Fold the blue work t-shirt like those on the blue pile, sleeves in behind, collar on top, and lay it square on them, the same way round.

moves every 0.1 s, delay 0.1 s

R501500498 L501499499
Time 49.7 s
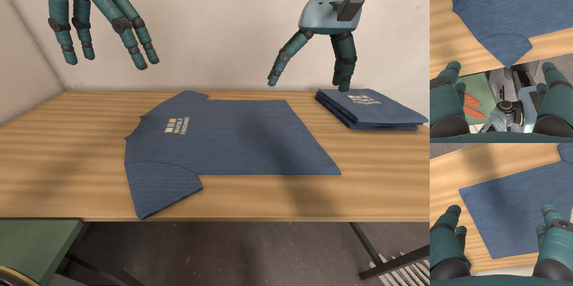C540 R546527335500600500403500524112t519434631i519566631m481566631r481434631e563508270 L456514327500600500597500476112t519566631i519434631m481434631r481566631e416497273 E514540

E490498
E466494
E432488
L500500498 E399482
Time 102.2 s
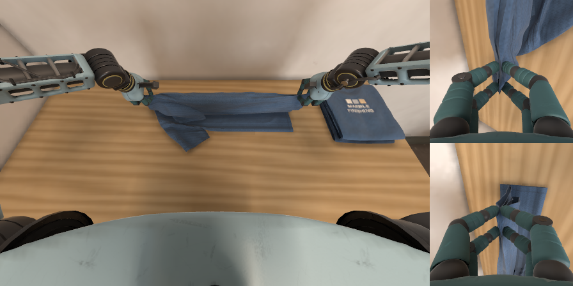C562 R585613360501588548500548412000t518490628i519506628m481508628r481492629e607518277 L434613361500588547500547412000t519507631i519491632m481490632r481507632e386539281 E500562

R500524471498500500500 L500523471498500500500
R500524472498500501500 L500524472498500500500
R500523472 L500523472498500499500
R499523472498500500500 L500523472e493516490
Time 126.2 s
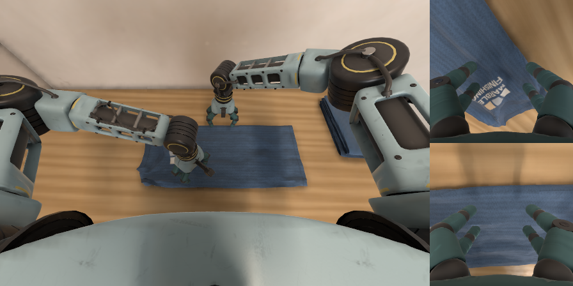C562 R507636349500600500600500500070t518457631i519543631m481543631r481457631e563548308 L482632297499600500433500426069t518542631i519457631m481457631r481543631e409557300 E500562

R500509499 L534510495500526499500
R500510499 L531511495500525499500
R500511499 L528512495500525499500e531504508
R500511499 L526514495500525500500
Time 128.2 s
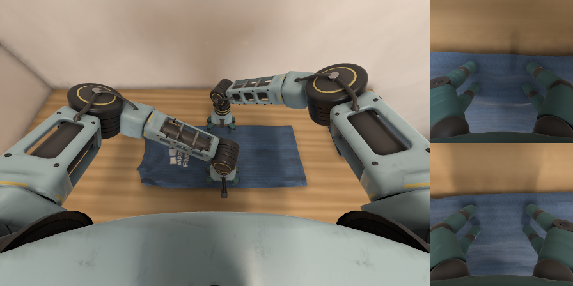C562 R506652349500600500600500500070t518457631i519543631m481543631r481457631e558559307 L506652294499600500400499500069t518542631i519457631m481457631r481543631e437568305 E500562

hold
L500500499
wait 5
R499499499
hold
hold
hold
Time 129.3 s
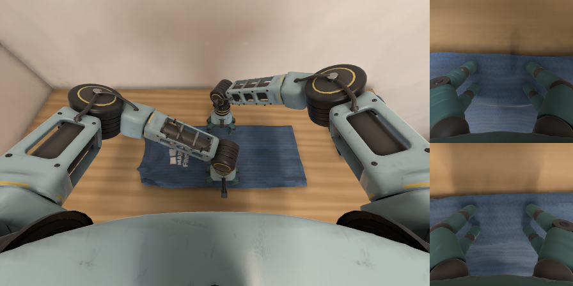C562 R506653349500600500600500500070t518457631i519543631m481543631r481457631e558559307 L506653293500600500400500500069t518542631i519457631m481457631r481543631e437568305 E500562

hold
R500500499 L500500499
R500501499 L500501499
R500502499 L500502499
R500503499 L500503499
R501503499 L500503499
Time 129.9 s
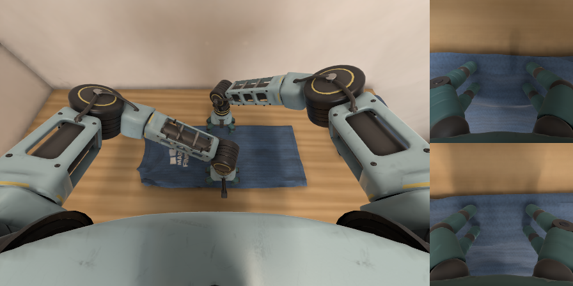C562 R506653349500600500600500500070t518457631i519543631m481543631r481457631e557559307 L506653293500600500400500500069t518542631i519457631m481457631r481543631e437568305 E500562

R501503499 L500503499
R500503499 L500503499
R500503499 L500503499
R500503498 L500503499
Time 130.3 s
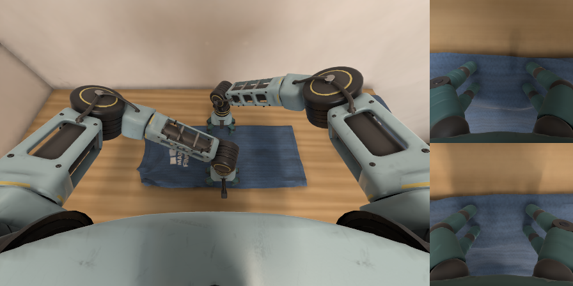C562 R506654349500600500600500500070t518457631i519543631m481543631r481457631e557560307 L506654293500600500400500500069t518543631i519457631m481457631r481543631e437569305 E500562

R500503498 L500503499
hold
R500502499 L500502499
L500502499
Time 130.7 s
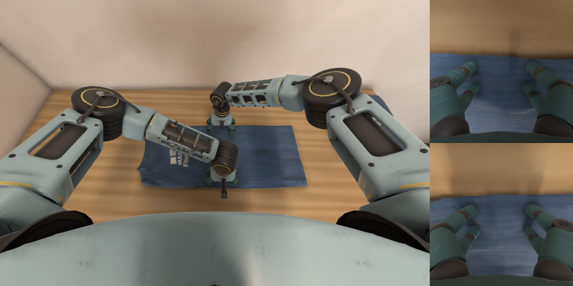C562 R506655349500600500600500500070t518457631i519543631m481543631r481457631e557561307 L506655294500600500400500500069t518543631i519457631m481457631r481543631e438569305 E500562

hold
hold
hold
R500502499t500501500 L500502499t500501500
hold
Rt500501500i500501500m500501500 Lm500499501
Rt501501500r500499500
Rt501501500
Rt500500499
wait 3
Lt501500501m500499500
hold
Rt500500501
hold
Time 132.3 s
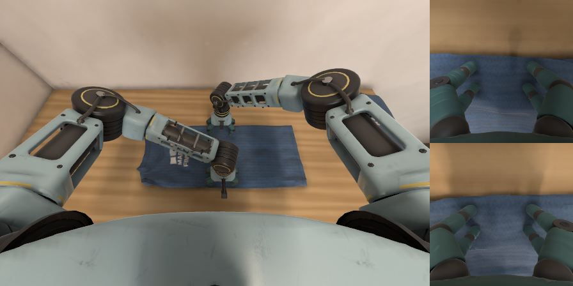C562 R506655349500600500600500500070t519457631i519543631m481543631r481457631e557561307 L506655294500600501400500500070t519543632i519457631m481457631r481543631e437569305 E500562

Rr500498499
Lr500501501
Rt500505500i500494500m500494500r500506500 Lt499497499i500508500m500508500r500492500
Rt500513499i500480498m500480498r500520499 Lt499484498i500526496m500526496r500473496
Rt500522497i500468494m500468494r500532495 Lt499473495i500542489m500542489r500457489
Rt500520497i500471494m500471494r500529494 Lt500472493i500540486m500541486r500459486
Rt500511498i500483496m500483496r500517496 L500501500t500484495i500523490m500525490r500475490
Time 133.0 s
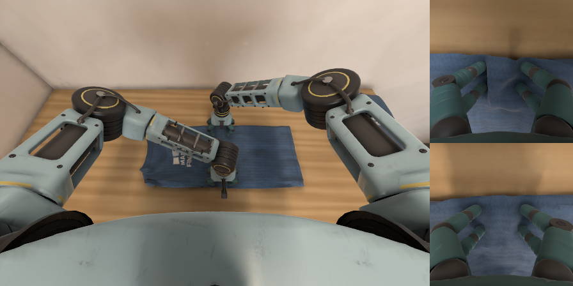C562 R506655350500600500600500500045t519468630i519529630m481529630r481471630e557561307 L506655294500600501400500500036t518530630i519477629m481475629r481524629e438569305 E500562

Rt500497501i500504501m500504501r500497501 Lt500503501i500495502m500497501r500503501
Rt500487502i500519504m500519504r500481504 L500499499t500519505i500471509m500479506r500521506
Rt500484502i500523504m500523504r500477504 Lt500522505i500466509m500473506r500528506
Rt500485502i500522503m500522503r500478503 Li500473506m500472505r500529505
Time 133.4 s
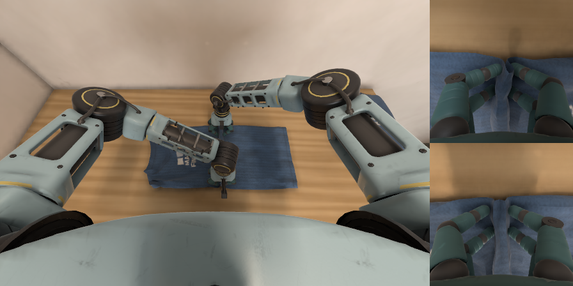C562 R506655349500600500600500500030t519474629i519520628m481520628r481480628e557561307 L506655294500600500400500500016t518522628i519489625m481485627r481514626e438570305 E500562

Rt500489501i500518501m500518501r500482501 Lm500477502r500524502
Ri500513500m500513500r500486500 Lm500482500r500518500
Rt500496500i500509500m500509500 Lm500487499
Rt500505500i500492500m500492500r500508500 Lt500496500i500507500m500505500r500494500
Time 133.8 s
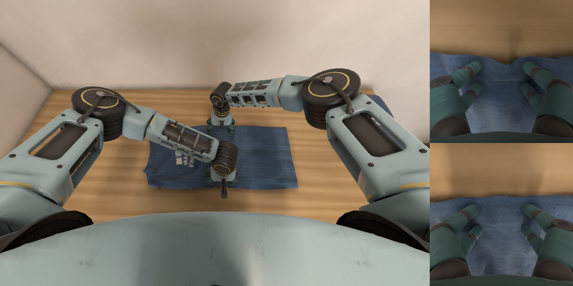C562 R506655350500600500600500500066t519459631i519541631m481541631r481459631e557561307 L506655294500600500400500500058t518538631i519463631m481460631r481542631e438569305 E500562

Rt500520497i500468494m500468494r500532494 Lt500486498i500522496m500525497r500474497
Rt500533492i500450484m500450484r500550483 Lt500474494i500539488m500544489r500455489
Rt500535488i500450477m500450477r500550477 Lt500471490i500542481m500548482r500452482
R500502499t500524492i500469485m500468485r500532485 L500502499t500479493i500527488m500531488r500469488
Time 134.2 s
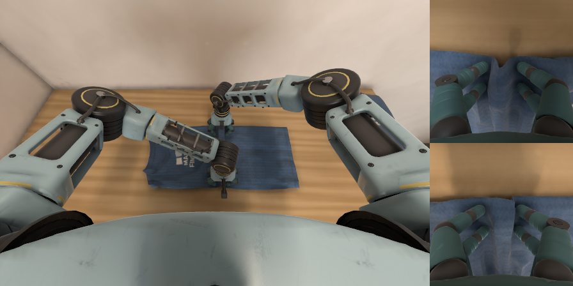C562 R506655349500600500600500500027t519476629i519519628m481519628r481481628e557561307 L506655294500600500400500500028t518525629i519480629m481475629r481525629e437569305 E500562

Rt500512498i500487496m500482494r500518494 L500501499t500492499i500507499m500510498r500490498
Rt500506501i500495501m500490499r500510499 Lt500498502i500499503m500504501r500496501
Rt500502501i500499502m500495500r500505500 L500501499t500500503i500497504m500501502r500499502
R500502499t500501501i500500501m500497500r500503500 L500502499i500496504m500500502r500500502
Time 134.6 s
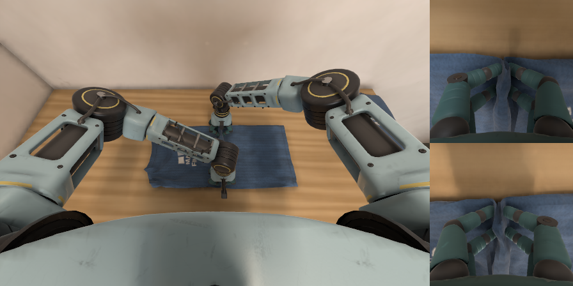C562 R506655349500600500600500500008t519486628i519509626m481511628r481489627e557561307 L506655294500600500400500500002t518513627i519495625m481490627r481511627e438570305 E500562

Rt500501501i500501501m500499500r500502500 Lt500501502i500496503m500499502r500501502
Rt500500501i500502502m500500501r500501501 Lm500498501r500502501
Rt500499501i500503502m500501501r500500501 Li500498502m500498502r500502502
Rt500498501i500503502m500502501r500498501 Lt500502501i500497502m500496502r500503502
R501502499t500493502i500509502m500508502r500492502 L499502500t500508501i500490502m500490502r500509502
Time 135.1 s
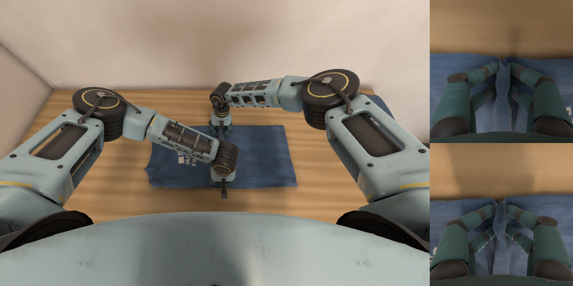C562 R506655350500600500600500500012t519484630i519513629m481513629r481487629e556561307 L506655294500600501400500500008t518514630i519490629m481489629r481513629e438570305 E500562

Rt500487501i500515502m500515502r500485502 Lt500514501i500483501m500483502r500516502
Rt500486501i500517502m500516502r500484502 Lt500515501i500482501m500482502r500517502
Rt500487500i500516501m500515501r500485501 Lt500513500i500484500m500483501r500517501
Rt500491500i500513500m500513500r500487500 L500502500t500509500i500488500m500485501r500514501
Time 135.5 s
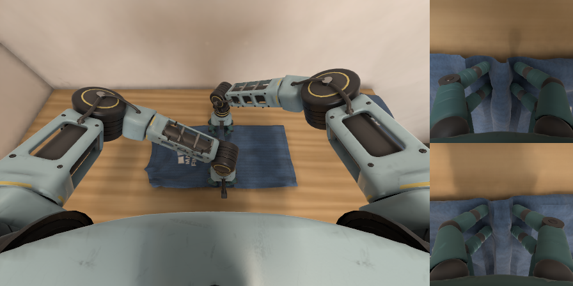C562 R506655350500600500600500500035t519473631i519524631m481524631r481476631e557561307 L506655294500600501400500500036t518527631i519475631m481477630r481523630e438570305 E500562

R500502499t500494500i500510500m500510500r500489500 Lt500506500i500491500m500488501r500512501
Ri500508500m500508500 Li500498500m500490501r500510501
Rt500504499i500493499m500493499r500507499 Lt500495499i500508499m500506500r500494500
Rt500519496i500472493m500472493r500529493 L499502499t500481496i500529493m500528493r500472493
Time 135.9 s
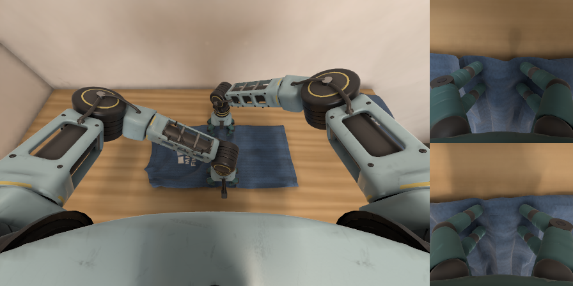C562 R506655350500600500600500500052t519466631i519534630m481534631r481466630e557561307 L506655294500600501400500500052t518534631i519466631m481467630r481533631e438570305 E500562

Rt500530490i500455481m500455481r500545481 Lt500469489i500544481m500545481r500455480
Rt500532487i500455475m500455475r500545475 Lt500469487i500543476m500545475r500455475
R500501499t500522491i500471484m500470483r500529483 Lt500479492i500527486m500528485r500472485
Rt500513496i500484493m500479490r500521490 Lt500490498i500513496m500519492r500480492
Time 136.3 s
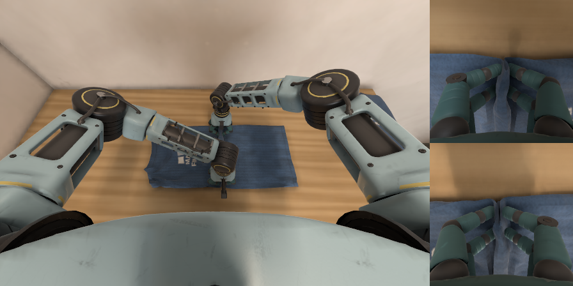C562 R506656349500600500600500500005t519486626i519507624m481511626r481489626e557561306 L506656294500600500400500500001t518512625i519495623m481490625r481510625e437570305 E500562

R500501499t500507500i500491498m500487496r500514496 L500501499t500496501i500505500m500511497r500488497
Rt500503501i500497501m500493499r500507499 Lt500499501i500500501m500506499r500493499
R500502499t500501501i500500502m500497500r500504500 Lt500500502i500498502m500504500r500496500
Rt500500501i500501502m500498501r500503500 L500502499t500501502i500496503m500502501r500498501
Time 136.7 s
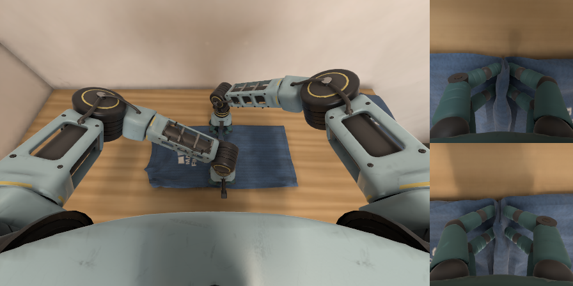C562 R506655349500600500600500500007t519486628i519509627m481511628r481488628e557561307 L506656294500600500400500500003t518512628i519493626m481489628r481510628e437570305 E500562

Rt500499501i500502502m500499501r500501501 Lt500502502i500495503m500501501r500500501
Rt500499501i500502502m500500501r500500501 L500503499m500500501r500500501
Rt500499501i500503501m500501501r500499501 Lt500502501i500496502m500499501r500501501
Rt500496501i500506501m500505501r500496501 Lt500505501i500493502m500495502r500505502
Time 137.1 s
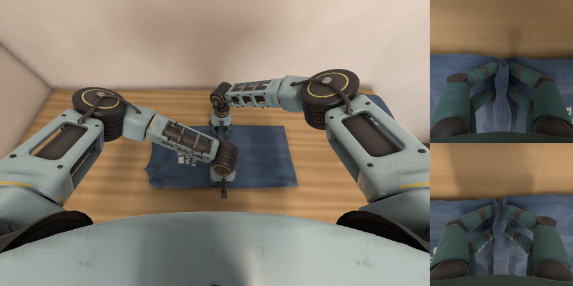C562 R506655350500600500600500500011t519485630i519512629m481513629r481487629e556561307 L506655294500600501400500500009t518514630i519489629m481489629r481511629e438570305 E500562

R501502499t500494502i500510502m500509502r500492502 L500502500t500508501i500490502m500490502r500510502
Rt500493502i500510502m500510502r500491502 Lt500508501i500490501m500489502r500512502
Rt500493501i500509502m500510502r500491502 Lt500507501i500490501m500488502r500512502
Rt500494500i500508501m500508501r500491501 Lt501505501i500492501m500489502r500511502
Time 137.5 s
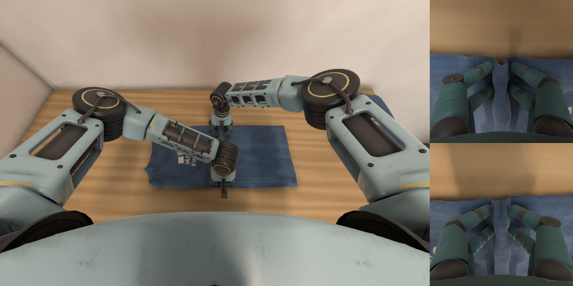C562 R506655350500600500600500500023t519480631i519519630m481519630r481482630e557561307 L506655294500600501400500500024t518521631i519481631m481483629r481517630e438570305 E500562

Rt500495500i500507501m500507501r500492501 Lt501504501i500494501m500490502r500510502
Rm500506501 L499502499m500491502r500509501
R500502499t500503499i500495499m500495499r500506499 Lt500496499i500506499m500503500r500497500
Rt500516495i500477492m500477492r500524492 Lt500486495i500521493m500519494r500481494
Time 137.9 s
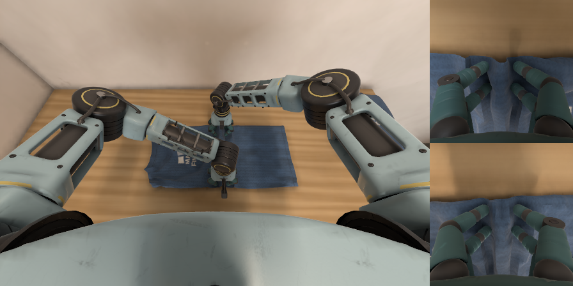C562 R506655350500600500600500500033t519475631i519524631m481524631r481476631e557561307 L506655294500600501400500500033t519524631i519475631m481477630r481524630e438570305 E500562

Rt500527489i500462480m500462480r500539480 Lt500476490i500535484m500533485r500466485
Rt500528486i500459474m500459474r500541473 Lt500476489i500535481m500535481r500464481
Rt500521490i500470481m500468479r500533478 Lt500483492i500524486m500527485r500473484
R500501498t500516493i500476487m500473485r500527484 L500501499t500489496i500517492m500521490r500479489
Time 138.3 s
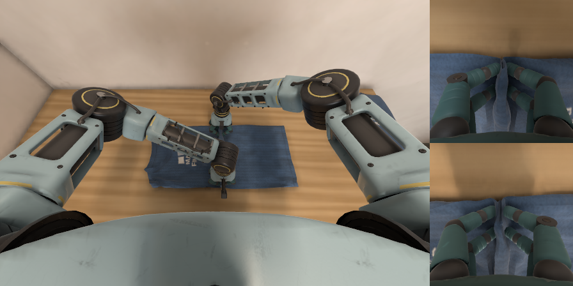C562 R506655349500600500600500500005t519487627i519508626m481511627r481489628e557561307 L506655294500600500400500500001t519510626i519493626m481490627r481510627e437570305 E500562

Rt500513495i500481490m500477488r500523488 Lt500492498i500512495m500516493r500483493
Rt500511497i500484493m500481492r500519491 Lt500495499i500508497m500512495r500487495
R500502499t500508498i500488495m500485494r500516494 L500502499t500497500i500504499m500507498r500491498
Rt500507498i500491496m500488495r500513495 Lt500499501i500501500m500504499r500495499
Rt500504499i500494498m500491497r500509497 Lt500501501i500499501m500502500r500497500
Rt500502500i500497500m500494499r500506498 Li500498502m500501501r500499501
Rt500506498i500491497m500488496r500512495 Lt500500501i500500501m500503500r500497500
R500502499t500510497i500485494m500483493r500517493
Rt500518492i500474485m500472484r500528484 Lt500491497i500513494m500514494r500485494
Rt500526484i500464473m500462471r500539471 Lt500481490i500527483m500529483r500470482
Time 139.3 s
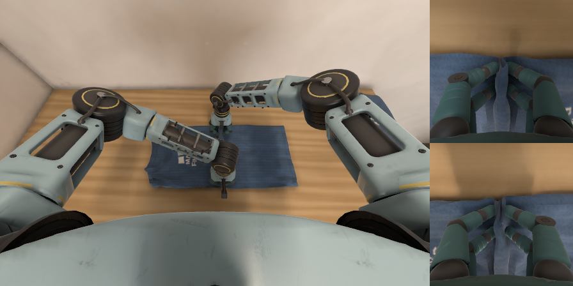C562 R506655350500600500600500500006t519487629i519509628m481511629r481489629e557561307 L506655294500600501400500500003t519511629i519491629m481489629r481511629e438570305 E500562

Rt500527484i500464472m500461470r500539470 L499502499t500473482i500536471m500539470r500461469
Ri500464472 Lt500474483i500536471r500461469
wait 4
L500502500
R501500499 L500500500
R501497499 L500498500
R501494499 L500494499
R500490499 L500491499
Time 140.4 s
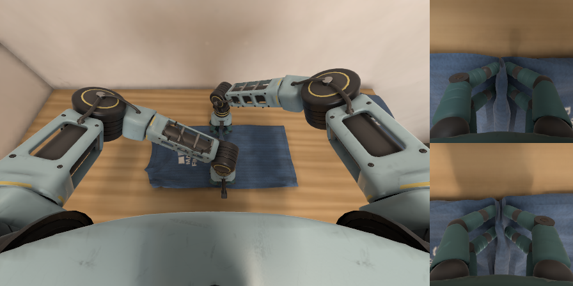C562 R506655349500600500600500500004t519488629i519509628m481511629r481490629e557561307 L506655294500600500400500500001t519509629i519492628m481490629r481510629e438570305 E500562

R500486498 L500487499
R500483498 L499484499
R500481499 L499481499
R500479499 L500479499
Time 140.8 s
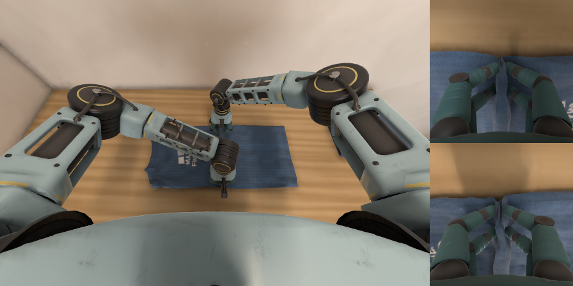C562 R506651349500600500600500500004t519488629i519509628m481511629r481490629e558558307 L506651293500600500400500500001t519509629i519492628m481490629r481510629e437568305 E500562

R500477499 L500477499
R500475499 L500475499
R500474499 L500474499
R500472499 L500473499
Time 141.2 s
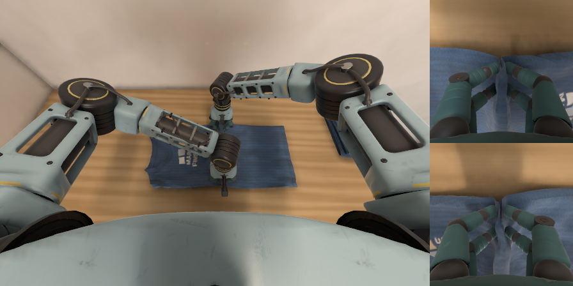C562 R506644349500600500600500500004t519488629i519509628m481511629r481490629e560554307 L506644293500600500400500500001t519509629i519492628m481490629r481510629e435565306 E500562

R500471498 L499471500
R500470499 L499470499
R501470499 L499470500500501500500
R500469499 L500470499e497484502
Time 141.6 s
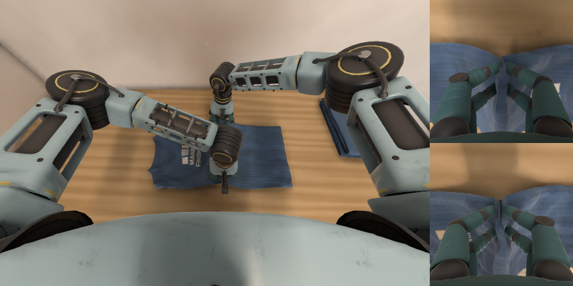C562 R506636349500600500600500500004t519488629i519509628m481511629r481490629e562549308 L506636294500600500400500500001t519509629i519492628m481490629r481510629e434561307 E500562

R500469498501500500500 L500470499e496484502
R500470498 L500470499499500500500e496482502
R500470498 L500471499e497486501
R500471499 L500472499e496487501
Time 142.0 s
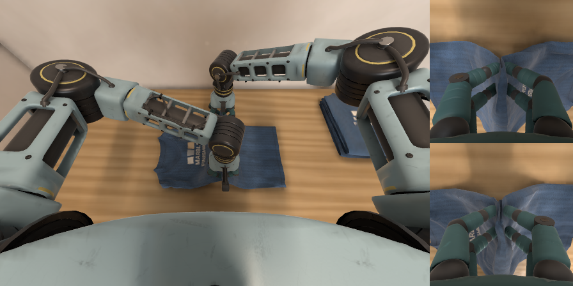C562 R506627349500600501600500500004t519488629i519509628m481511629r481490629e565544307 L506627294500600500400500501001t519509629i519492628m481490629r481510629e433556307 E500562

R500472499 L500473499e496487501
R500474499e503489498 L499475499500500500500
R500476499e501487498 L500476499
R500477499e500489499 L500477499
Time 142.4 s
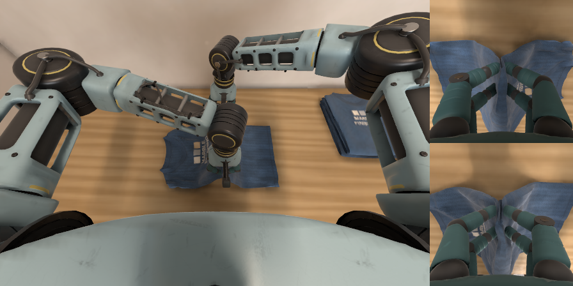C562 R506618349500600501600500500004t519488629i519509628m481511629r481490629e566539307 L506618294500600500400500500001t519509629i519492628m481490629r481510629e432551308 E500562

R500480499e499490499 L500480499
R500482498 L499482499
R500484499 L500485499
R500487498 L500487499
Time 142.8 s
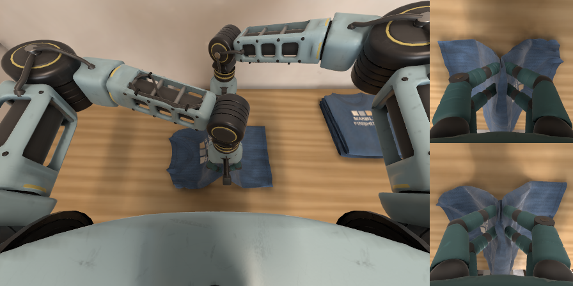C562 R506612349500600501600500500004t519488629i519509628m481511629r481490629e567536306 L506612294500600499400500501001t519509629i519492628m481490629r481510629e431548308 E500562

R500490499 L500490499
hold
hold
hold
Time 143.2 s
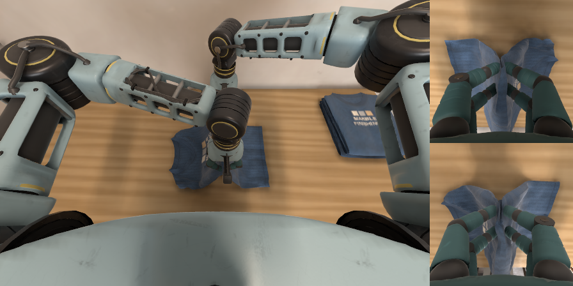C562 R506610349500600501600500500004t519488629i519509628m481511629r481490629e567535306 L506610294500600499400500501001t519509629i519492628m481490629r481510629e431547308 E500562

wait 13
R500497499 L500497499
R500494499 L500495499
R500491499 L500491499
R500489498 L500489499
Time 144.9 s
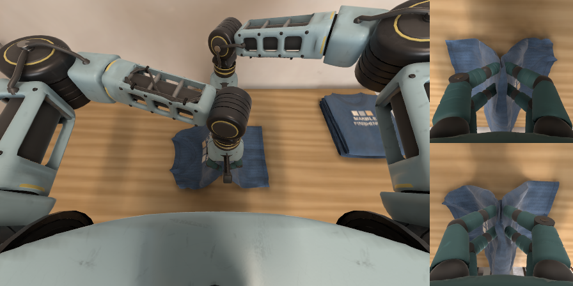C562 R506609349500600501600500500004t519488629i519509628m481511629r481490629e567534306 L506609294500600499400500500001t519509629i519492628m481490629r481510629e431546307 E500562

R500486498 L500486499
R500484498 L500485499
R500482499 L500483499
R500481499 L499481498
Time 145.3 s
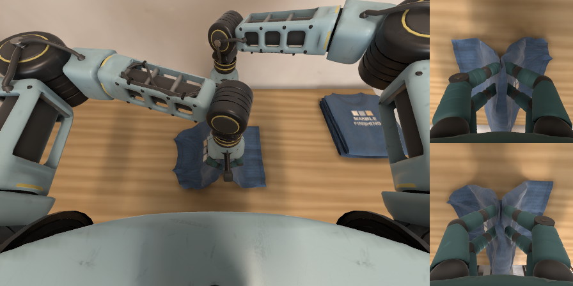C562 R506605349500600501600500500004t519488629i519509628m481511629r481490629e567533305 L506605294500600499400500500001t519509629i519492628m481490629r481510629e431545307 E500562

R500479499 L500479498
R500477499 L500477499
R500475499 L500476499
R500474499 L500475499
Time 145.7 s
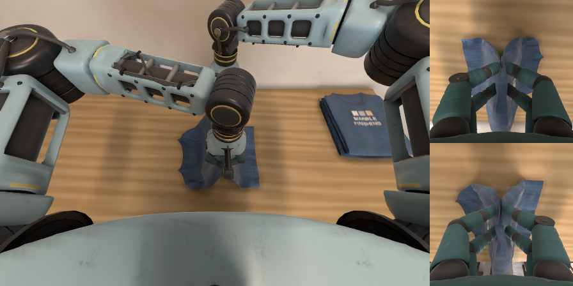C562 R506600349500600501600500500004t519488629i519509628m481511629r481490629e568530305 L506600293500600499400500500001t519509629i519492628m481490629r481510629e431542307 E500562

R500474499499500500500 L500474498
R500473499 L500473498
R499472499 L500472498
R499471498 L499472498
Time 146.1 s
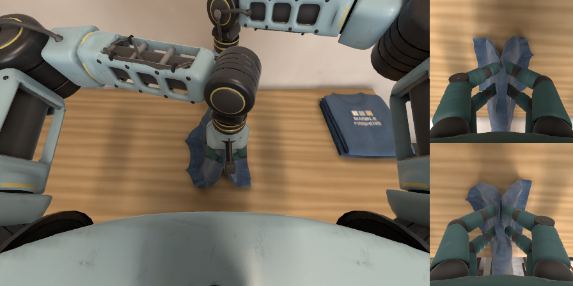C562 R506592349500600500600500500004t519488629i519509628m481511629r481490629e568527304 L506592294500600500400500500001t519509629i519492628m481490629r481510629e431539307 E500562

R500471498 L500472499
R500471499 L500472499
R500471499 L500472499
R500472499 L500472499
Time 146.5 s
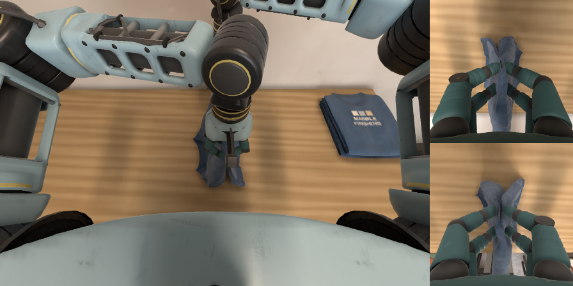C562 R506583349500600500600500500004t519488629i519509628m481511629r481490629e568524303 L506584293500600499400500500001t519509629i519492628m481490629r481510629e431536306 E500562

R500472499 L499472498
R499473499 L500473498
R500474498 L500474498
R499475498 L500475499
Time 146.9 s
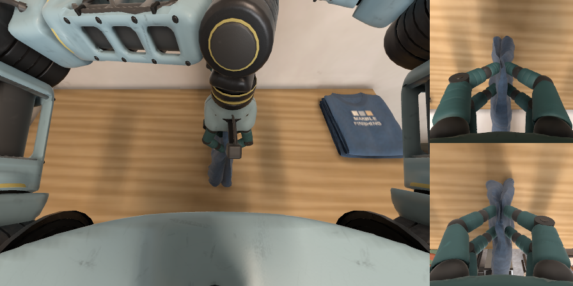C562 R506575349500600500600500500004t519488629i519509628m481511629r481490629e567522302 L505575293500600499400500500001t519509629i519492628m481490629r481510629e431532306 E500562

R500476498 L500477499
R500478499 L500478499501500500500
R500480499 L500480498
R500481499 L500482498e501489497
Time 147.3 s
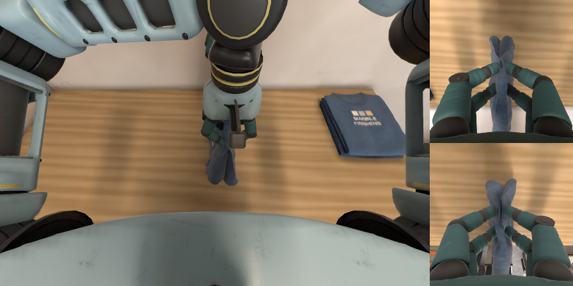C562 R506568349500600500600500500004t519488629i519509628m481511629r481490629e566519301 L506568293500600500400500500001t519509629i519492628m481490629r481510629e432529305 E500562

R500483498 L500483498e500487496
R500485498 L500485499e498486495
R499487498 L499488499e498486494
R500489499 L500490499e497486494
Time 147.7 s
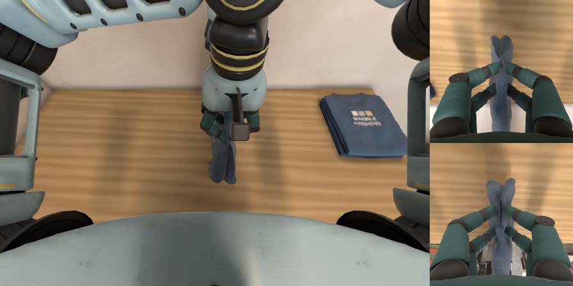C562 R506563349500600500600500500004t519488629i519509628m481511629r481490629e565518300 L506563293500600500400500500001t519509629i519492628m481490629r481510629e432526304 E500562

L500493499
R500496499
hold
hold
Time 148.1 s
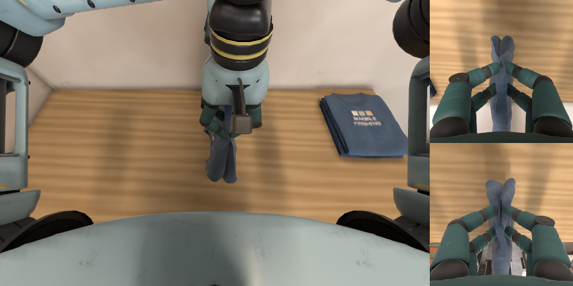C562 R506560349500600500600500500004t519488629i519509628m481511629r481490629e564517300 L506560293500600500400500500001t519509629i519492628m481490629r481510629e432522302 E500562

hold
hold
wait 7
R502499499500502500500 L499499499500502501500
R504498500500503501500 L499498500500503501500
